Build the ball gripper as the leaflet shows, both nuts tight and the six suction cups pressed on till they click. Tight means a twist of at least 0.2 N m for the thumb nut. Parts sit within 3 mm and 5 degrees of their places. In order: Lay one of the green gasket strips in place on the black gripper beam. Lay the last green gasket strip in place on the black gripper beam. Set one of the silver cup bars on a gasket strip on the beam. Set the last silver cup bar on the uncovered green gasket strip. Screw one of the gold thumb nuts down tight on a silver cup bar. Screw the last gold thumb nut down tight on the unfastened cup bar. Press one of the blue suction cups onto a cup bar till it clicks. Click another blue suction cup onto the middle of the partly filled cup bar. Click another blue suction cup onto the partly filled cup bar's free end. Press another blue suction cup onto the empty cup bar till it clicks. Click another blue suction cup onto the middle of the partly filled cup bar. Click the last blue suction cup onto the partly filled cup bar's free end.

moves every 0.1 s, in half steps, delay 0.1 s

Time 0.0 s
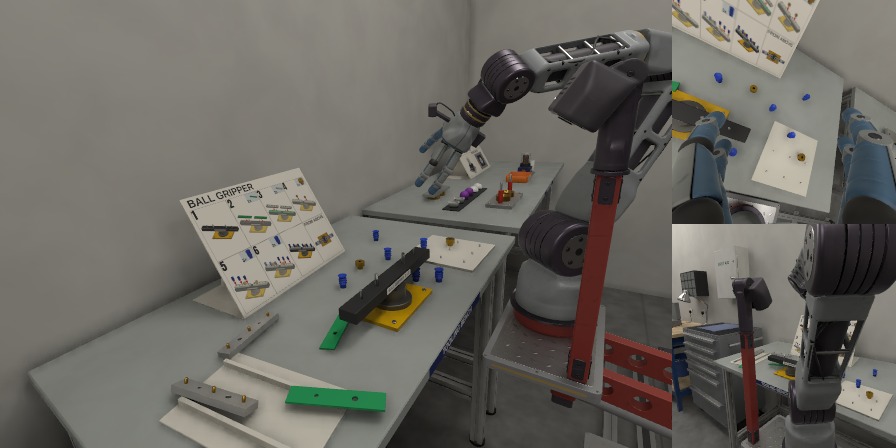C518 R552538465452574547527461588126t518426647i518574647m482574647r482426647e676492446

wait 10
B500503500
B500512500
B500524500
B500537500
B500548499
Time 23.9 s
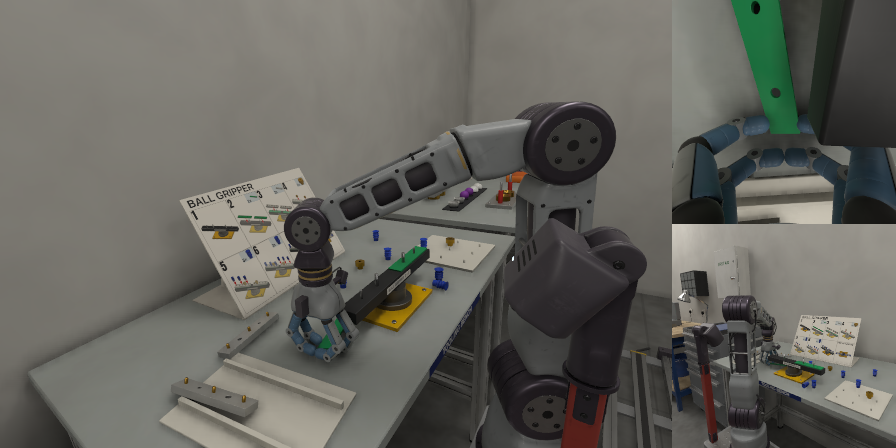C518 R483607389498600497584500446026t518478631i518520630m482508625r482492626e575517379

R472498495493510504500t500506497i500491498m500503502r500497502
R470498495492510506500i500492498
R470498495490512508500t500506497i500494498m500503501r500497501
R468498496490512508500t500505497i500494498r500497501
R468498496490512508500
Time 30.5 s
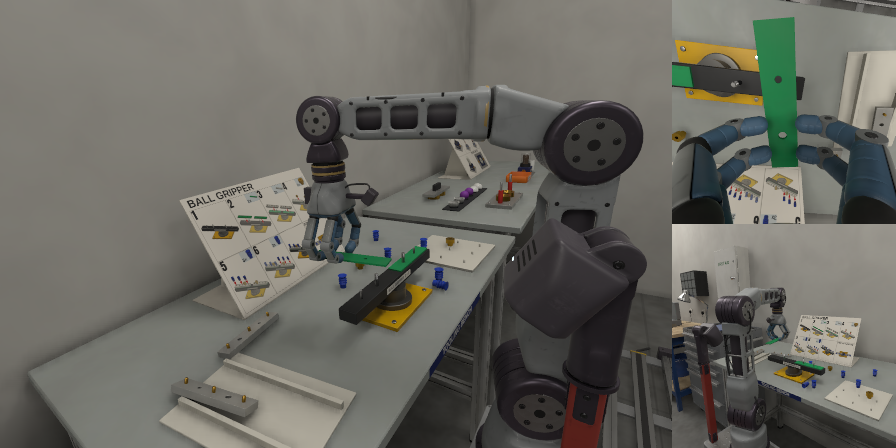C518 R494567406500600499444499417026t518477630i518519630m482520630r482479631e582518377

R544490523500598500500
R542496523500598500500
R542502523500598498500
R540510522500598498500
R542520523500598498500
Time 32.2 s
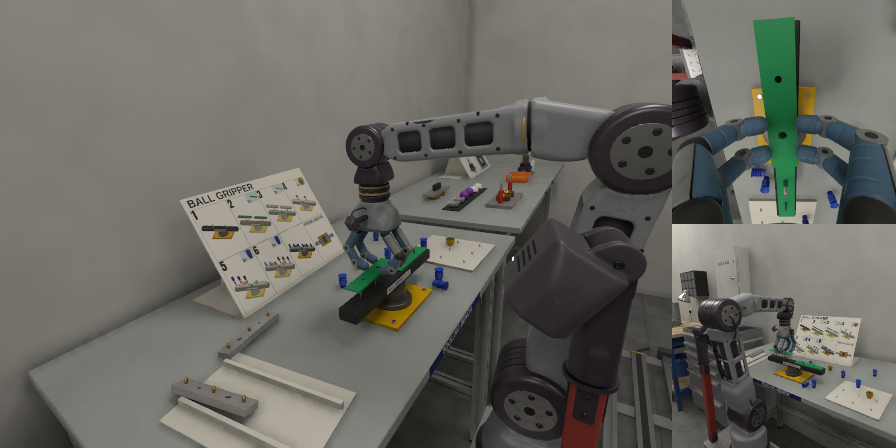C518 R514580417500600500420500559026t518477630i518519630m482520630r482478631e595520367

R493508494500506498500
R495510497
R498510500
R500512500
R500512500
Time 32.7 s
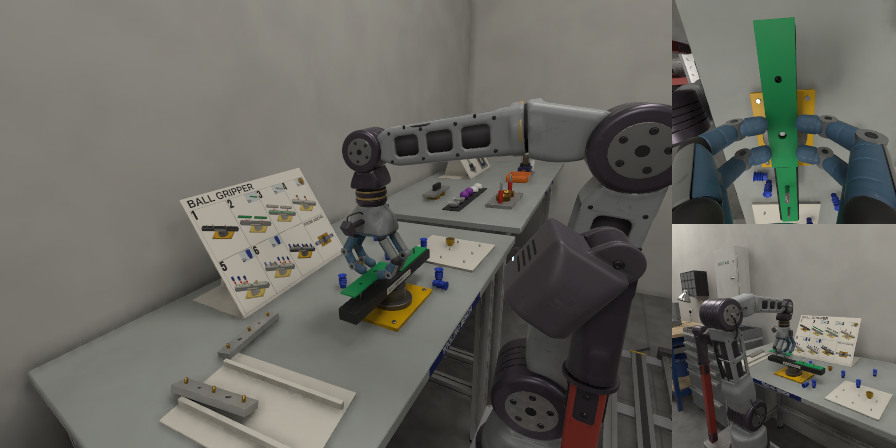C518 R512582416501600500422501562026t518477630i518519630m482520630r482478631e594519368

R500512500
R500512500
R500512500
R500512500
R500512500m500489495
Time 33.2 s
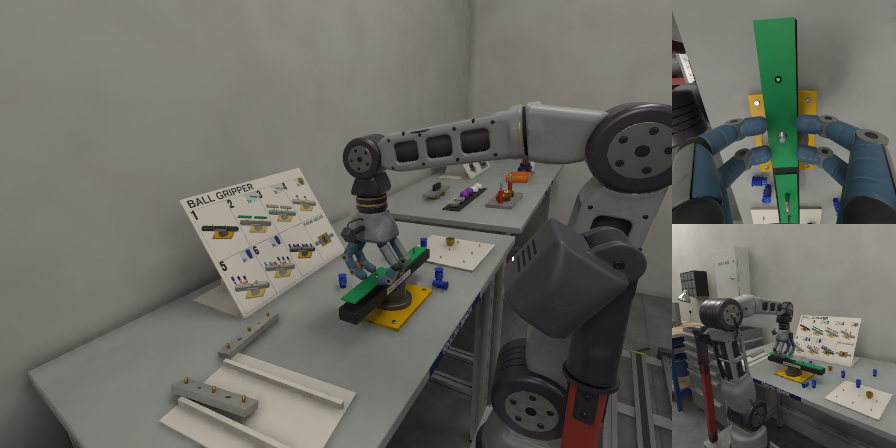C518 R513585416501600500422501562026t518477630i518519630m482520630r482478631e594519368

R500512500
R500512500
R500512500
R500512500
R500510500
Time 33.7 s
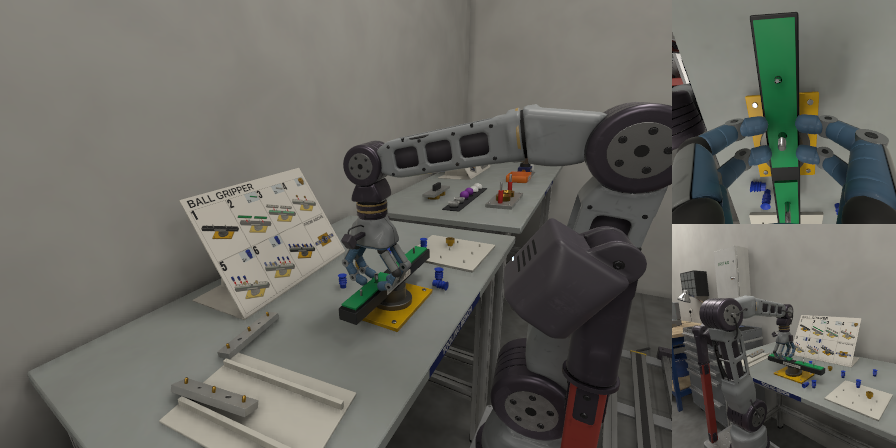C518 R513588416501600500422501562026t518477630i518519630m482520630r482479631e594519368

hold
hold
R500500500
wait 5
Rt500503499i500494498m500493498r500508497
R500500500500502500500t500501500i500499500m500499500r500501500
R500500500500504500500t500499500i500501500m500501500r500499500
hold
R500502500500502500500t500498500i500502500m500502500r500498500
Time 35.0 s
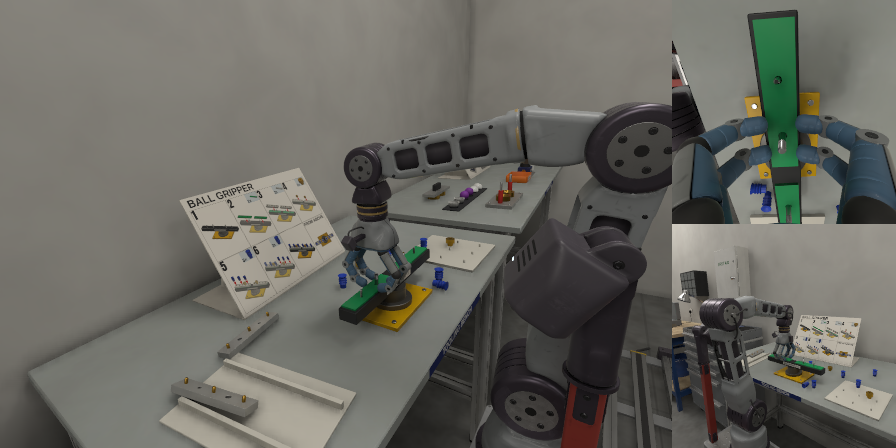C518 R513589416501600500423501563027t518477630i518519630m482521631r482479631e594519368

R500498500500502500500t500498500i500502500m500502500r500498500
R500486500500498500500t500495500i500505500m500505500r500495500
R500472500500496500500t500493500i500509500m500509500r500492500
R500464500500496500500t500495501i500509501
R500466500
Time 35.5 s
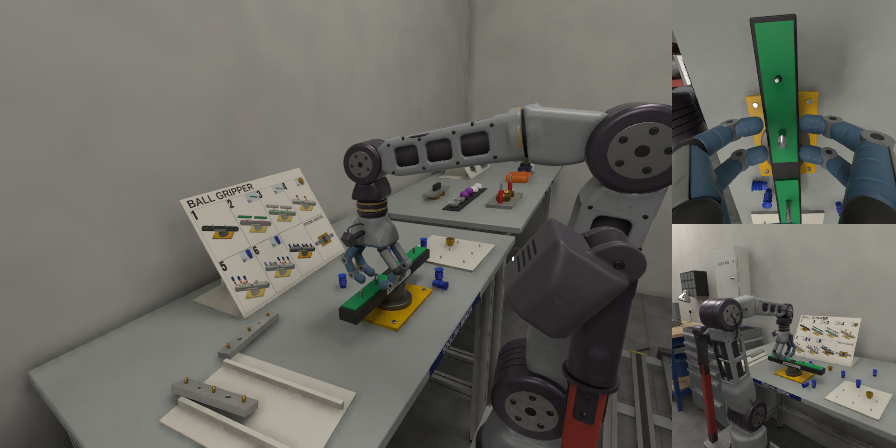C518 R513586416501600500422500563037t518471630i518525630m482526631r482473631e594519368

R500478500t501500501
hold
hold
hold
Rt500498502i500502502m500502502r500498502
Rt500490510i500511510m500511510r500489510
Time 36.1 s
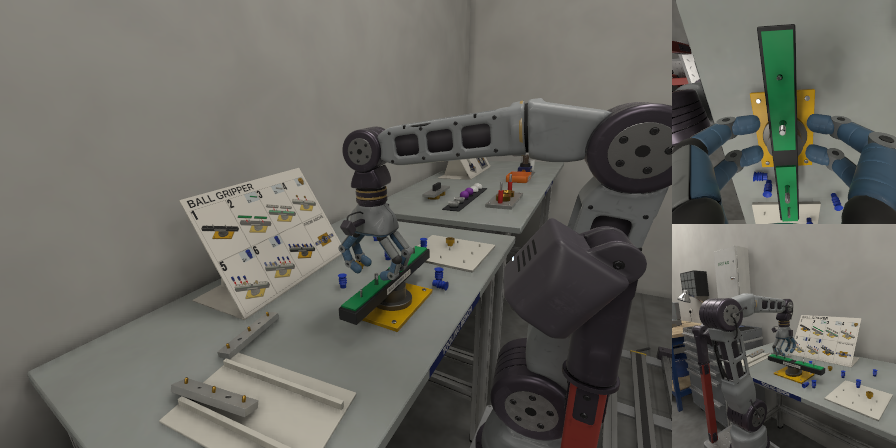C518 R512582416501600500422500562046t519469631i518531631m482531631r482469631e594519368

Rt500474516i500526516m500526516r500474516
Rt500466513i500532513m500531513r500468513
Rt500471505i500526506m500526506r500474506
Rt500483499i500518500m500518500r500482500
Rt500492499
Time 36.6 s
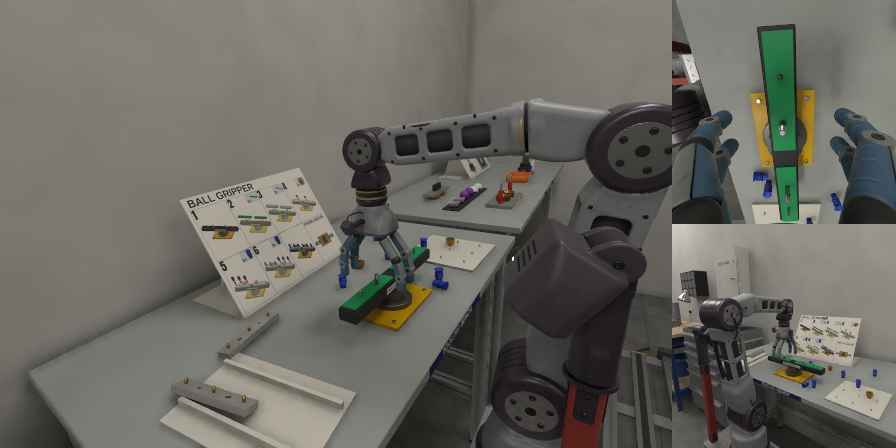C518 R512582416501600500422501562120t519431647i518567647m482567647r482432647e594519368

hold
Rm500501500
hold
R492486498500498502500t500505500i500496500m500495500r500504500
R479460495501496504500t500509500i500492500m500492500r500508500
R459436490503494511500t500511500i500490500m500490500r500510500
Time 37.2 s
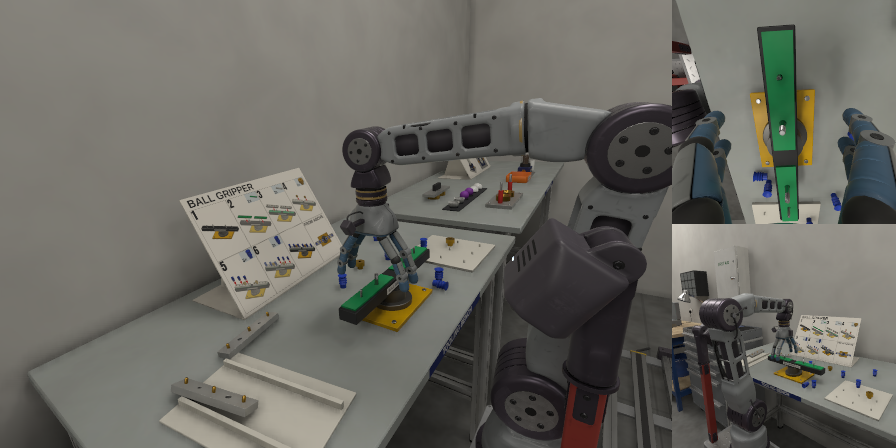C518 R512581416500600500422500562126t519427647i518573646m482572646r482427646e594519368

R438422484505492522500t500510500i500490500m500490500r500510500
R422434480506492533500t500507500i500490500m500489500r500510500
R413460478510494544500t500506500i500489500m500489500r500511500
R411496475510498550500t500505500i500489500m500489500r500511500
R411526475511500554500t500506500i500489500m500489500r500511500
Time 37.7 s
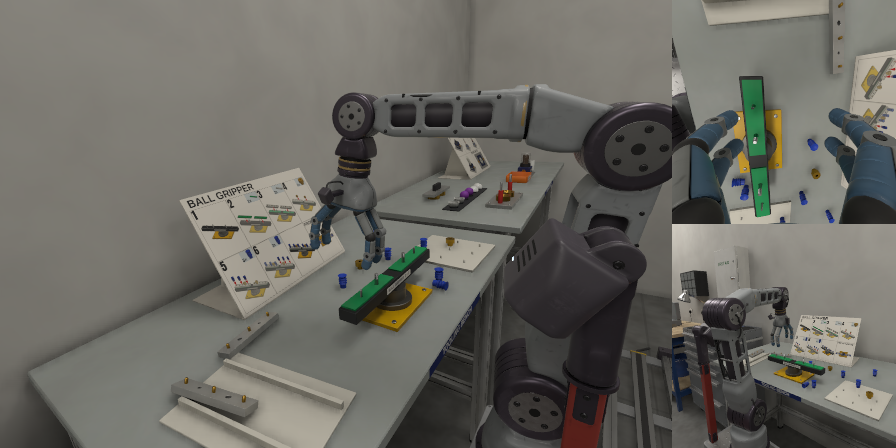C518 R495566412479598505420480557098t519442647i518557647m482556647r482443647e594519371

R413550478509500554500t500506499i500489500m500489500r500511500
R415566478510498552500t500507499i500488500m500489500r500512500
R419570479511496546500t500508500i500488500m500488500r500512500
R423568478512494540500t500509500i500489500m500489500r500511500
R431558480513492530500t500509500i500495500m500495500r500505500
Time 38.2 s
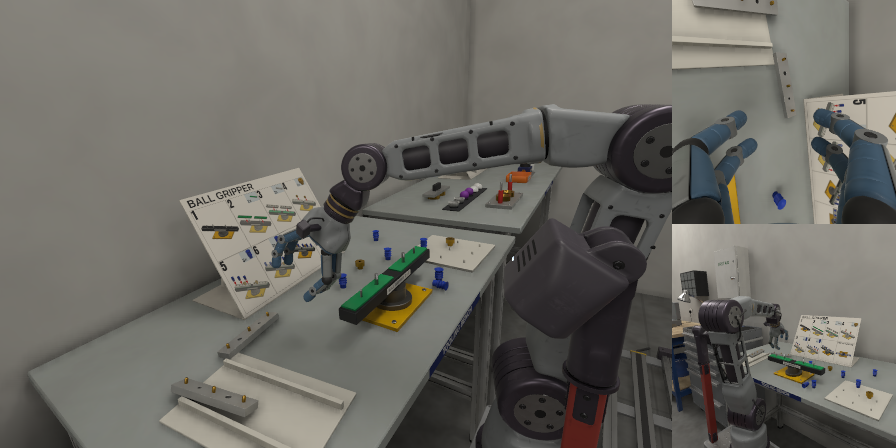C518 R472577406440579512437443553071t519453646i518539647m482539647r482461647e600520371

R442546485514490520500t500509500i500496500m500496500r500504500
R461528490512492511500t500509500
R483514496t500505500
R497504497501498502500t500501500
Rt500503500i500493499m500493499r500507499
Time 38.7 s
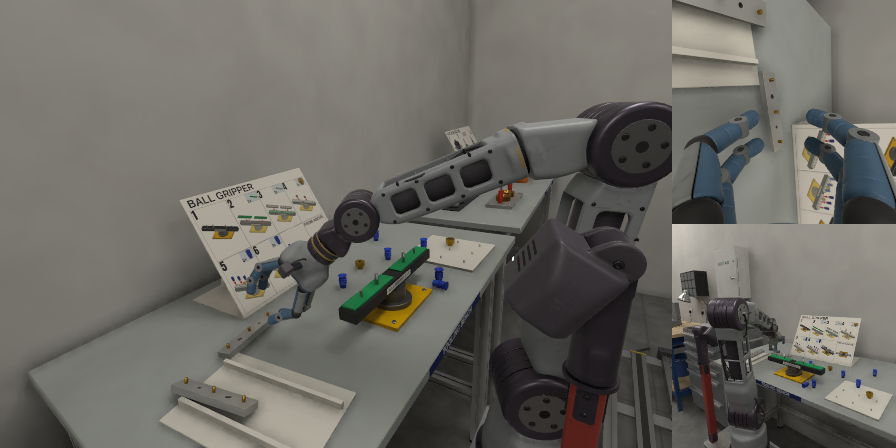C518 R459586403427567515444429543050t519466646i518533647m482532647r482467647e594519375

Rt500501500i500499500m500499500r500501500
Rt500503500i500497500m500497500r500503500
R495504503498500493500t500501500i500503500m500503500r500498500
R484512504496500484500i500502500r500498500
R476520506493500471500
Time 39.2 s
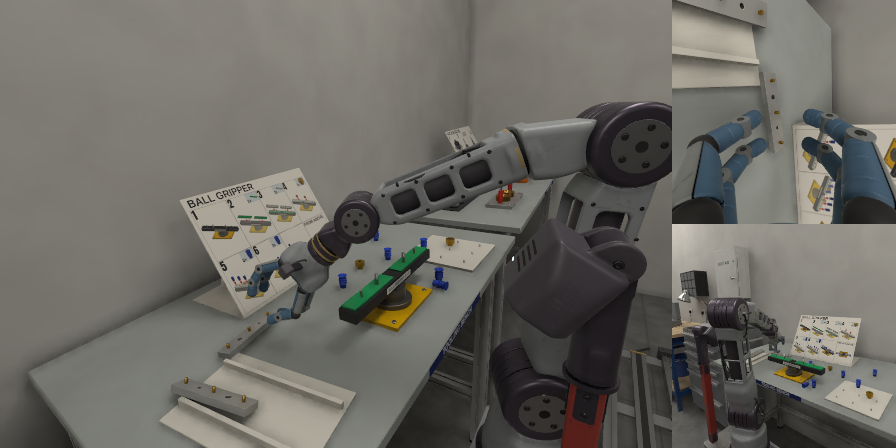C518 R459586403428568514443430543045t519469647i518529646m482529646r482471646e593519375

R469522507489500460500
R465522510488500451500
R465522510487500447500
R467520508488498443500
R467520508488498443500
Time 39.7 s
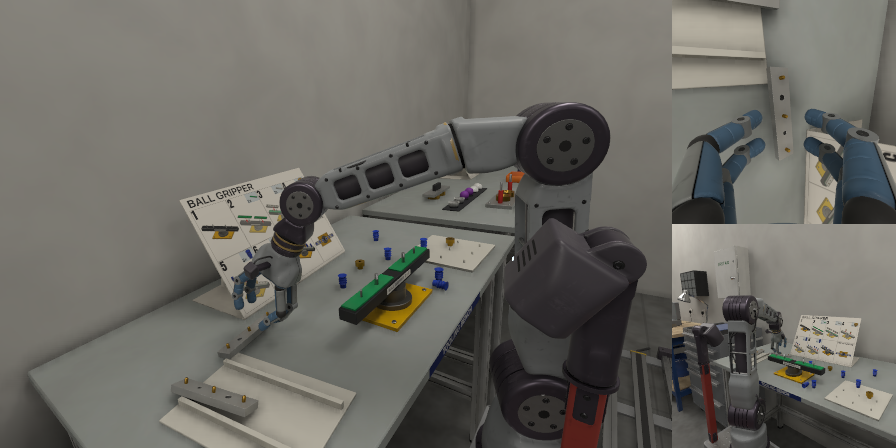C518 R452592405456590507423458548047t519469647i518531646m482531646r482469646e570517380

R469522507487498445500
R474524506488498450500
R483522504490498458500
R489522503493498469500
R496524501497498481500
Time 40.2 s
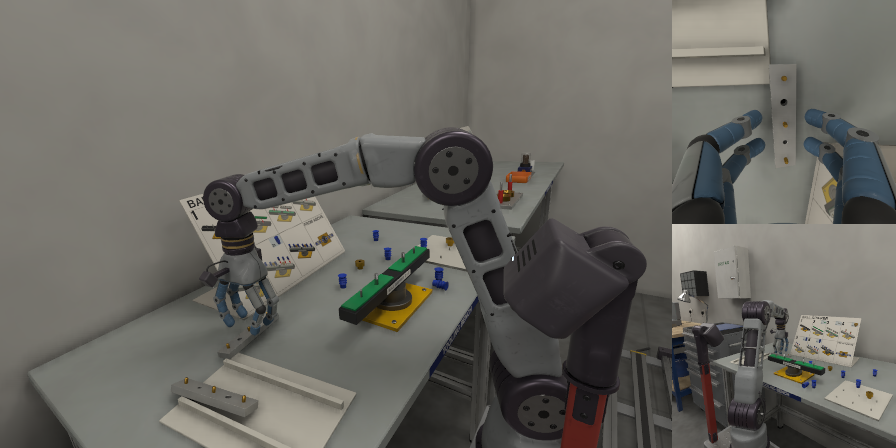C518 R446598406500600497412502548047t519469647i518531646m482531646r482469646e538525387

R500530500
R502526499499500498500
hold
hold
hold
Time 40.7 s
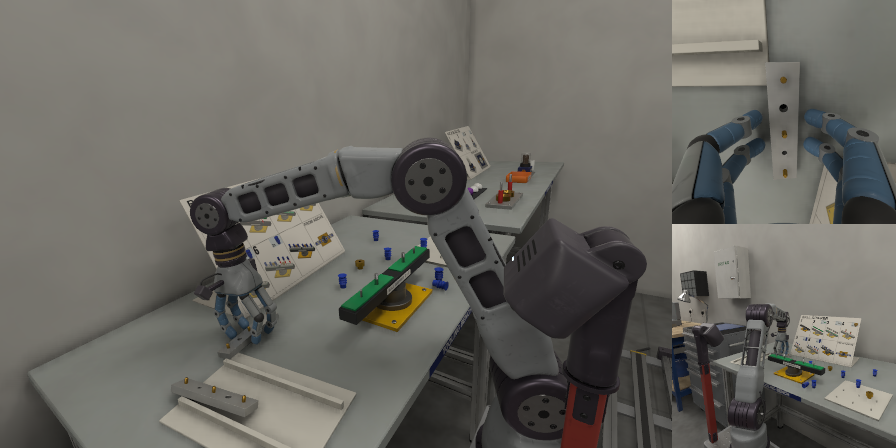C518 R446603406509599495413510548046t519469647i518531646m482531646r482469646e532527389

Rt500503500i500497500m500497500r500503500
Rt500507500i500494500m500494500r500507500
Rt500510500i500491500m500491500r500510500
Rt500503500i500496500m500496500r500504500
Rt500512496i500483495m500483495r500517495
Rt500522491i500469487m500470488r500531487
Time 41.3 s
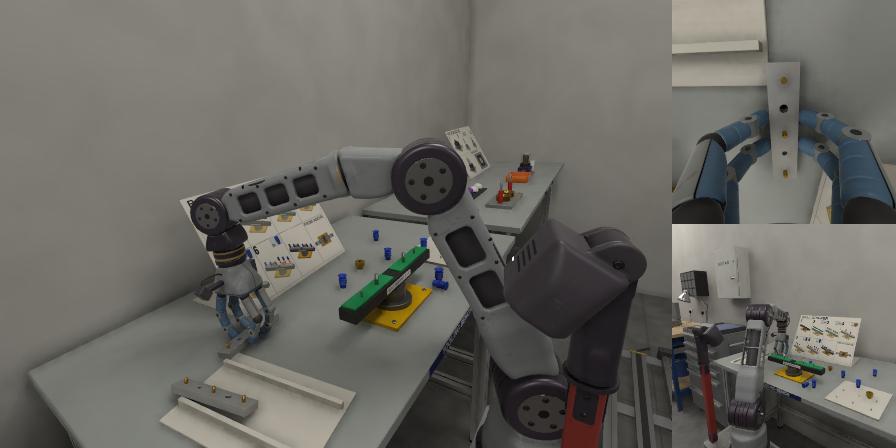C518 R446603406509599495413510548031t519477646i518524646m482524646r482477646e532527388

Rt500527488i500463481m500463482r500537481
Rt500525489i500465483m500465483
Rt500523489i500467484m500467484r500533483
Rt500522490i500469485m500469486r500532485
Rt500521491i500470486m500471487r500530486
Ri500470487
Ri500471487
R502486500t500525488i500464482m500465482r500536481
R503464503t500526488i500463481m500464482r500537480
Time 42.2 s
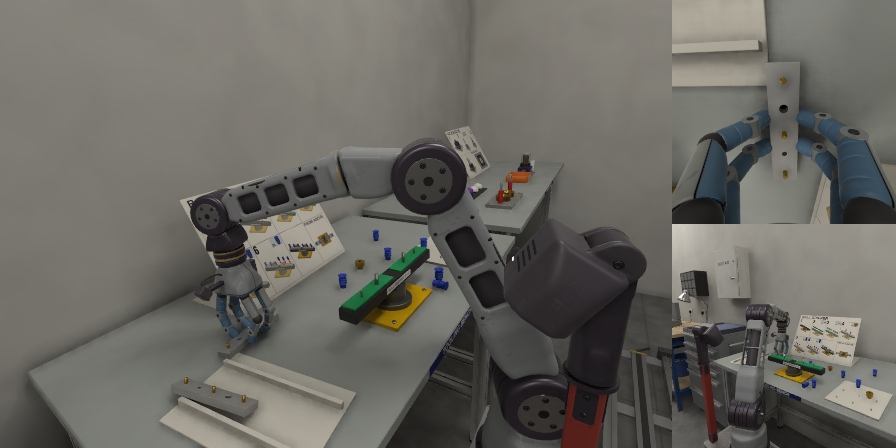C518 R446604406509599495413510548026t519479645i518521645m482521645r482479646e532527388

R519442513502498500500i500463480m500463481
R547432524501496502500
R576428536501494502500r500538479
R594432543501494502500
R604440545501496502500
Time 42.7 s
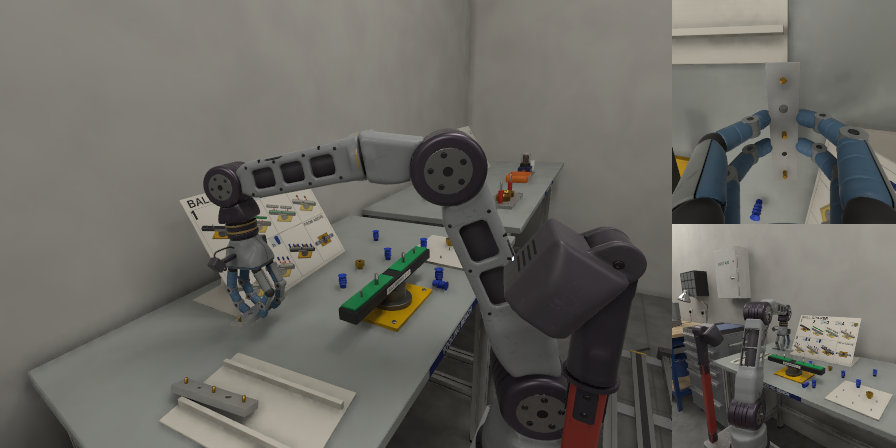C518 R455590410507600496411508545025t519480645i518521645m482521645r482479646e542523388

R610444546501496502500
R614450547
R615454550502500500500
R615460550503502503500
R616462548503504503500
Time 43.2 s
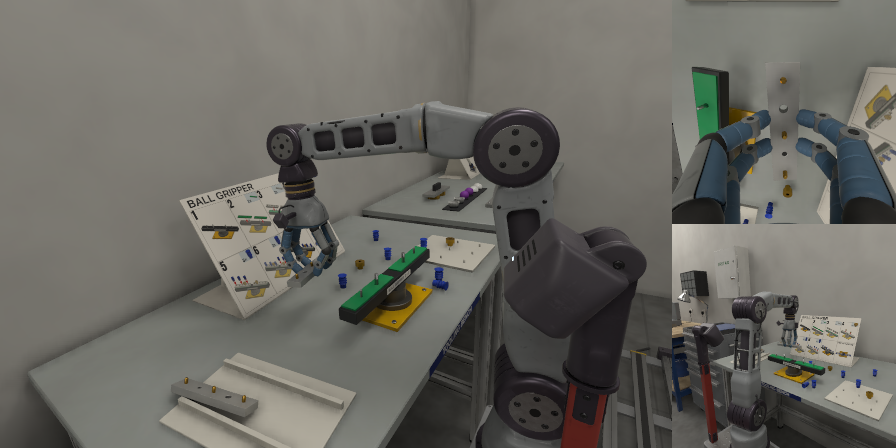C518 R483576423505600497410506543025t519480645i518521645m482521645r482479646e565518384

R618468548502508500500
R619472551502510500500
R619478551504512501500
R619486551503516503500
R610500546504518501500
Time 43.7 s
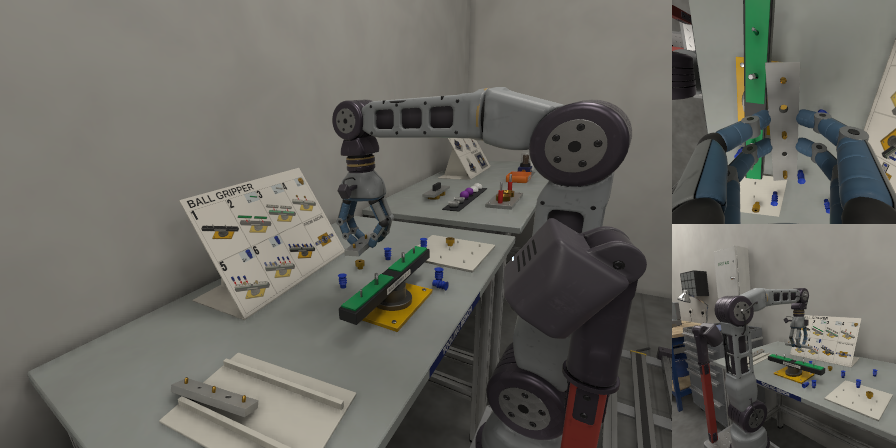C518 R513568435501600498413502549025t519480645i518521645m482521645r482479646e582518373

R595516541502516500500
R569530530502512500500
R539540518
R516534508502504499500
R503518503
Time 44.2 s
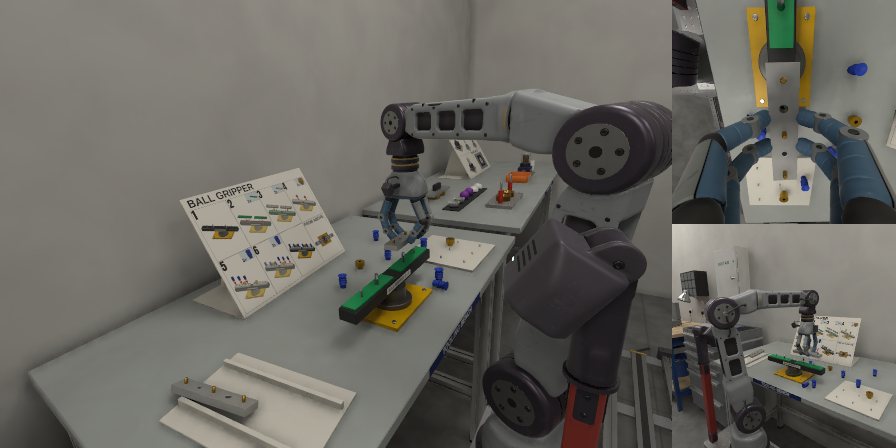C518 R534573444499600500419499559025t519480645i518521645m482521645r482479646e585519365

hold
hold
R500500500
R501502502
R503506505
